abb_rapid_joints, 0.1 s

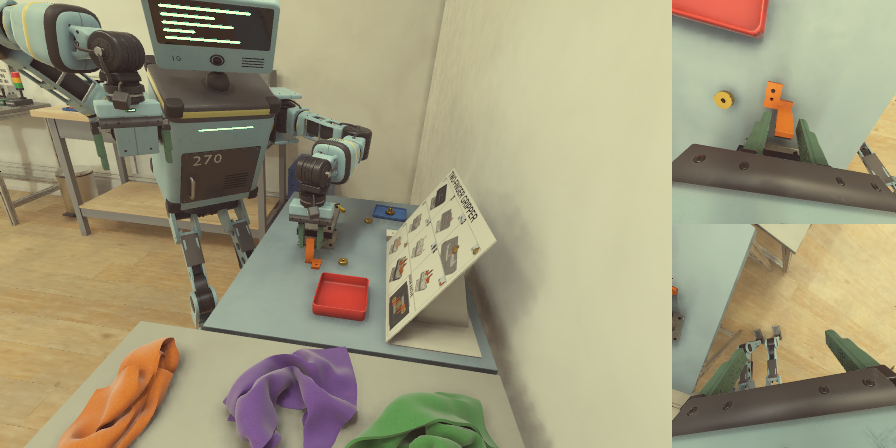R joints 11 135 35 115 133 -81 42, 407 -288 293, 0 0 -100, 0 -100 0, 110. L joints 113 20 -89 84 85 -88 20, 548 69 53, 0 0 -100, -70 -72 0, 36. Torso joints 389. Base. Camera 1234 -396 531, -70 56 -45, 60 80 7
T_ROB_R: MoveAbsJ [11.0,134.8,34.5,114.7,132.6,-81.0,41.8], vmax, fine, tool0;
T_ROB_R: g_MoveTo 110.0;
T_ROB_L: MoveAbsJ [112.8,19.5,-89.0,84.3,85.0,-88.5,20.4], vmax, fine, tool0;
T_ROB_L: g_MoveTo 36.1;
Set_torso [389.4];
Set_base [0.0,0.0,0.0];

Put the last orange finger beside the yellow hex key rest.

T_ROB_L: MoveAbsJ [112.9,19.6,-88.9,84.3,85.1,-88.5,20.4], vmax, fine, tool0;
Set_base [0.1,0.0,0.0];
